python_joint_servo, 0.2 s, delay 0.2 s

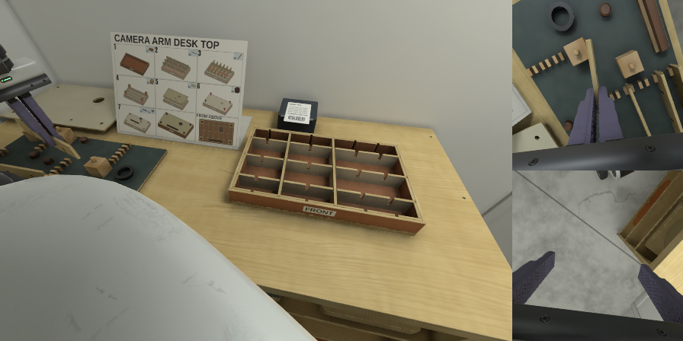R joints 126 82 -106 122 -75 104 -106, 335 -368 161, 0 0 -100, 53 85 0, 128. L joints 79 123 -75 84 96 -95 65, 129 710 119, 1 -1 -100, -98 -22 -1, 5. Torso joints 347. Base. Head 41 46. Camera 131 53 457, 52 46 -72, 66 -75 0
right.servo_j([2.192, 1.432, -1.847, 2.136, -1.316, 1.808, -1.856])
right.gripper.move(0.128)
left.servo_j([1.373, 2.141, -1.315, 1.459, 1.681, -1.665, 1.127])
left.gripper.move(0.005)
torso.move(0.347)
base.move(0.000, 0.000, 0.000)
head.move(0.722, 0.803)

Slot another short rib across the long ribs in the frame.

right.servo_j([2.192, 1.432, -1.848, 2.136, -1.316, 1.807, -1.857])
left.servo_j([1.416, 2.083, -1.288, 1.784, 1.736, -1.676, 1.186])
left.gripper.move(0.000)
